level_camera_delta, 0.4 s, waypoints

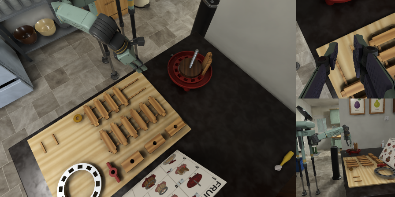R -32 591 426, 44 90 9, 22 -1 -98, 25. Base. Camera 1551, 0 91 41, 100 0 0

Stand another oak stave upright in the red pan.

R400560491494580457500 B500500500
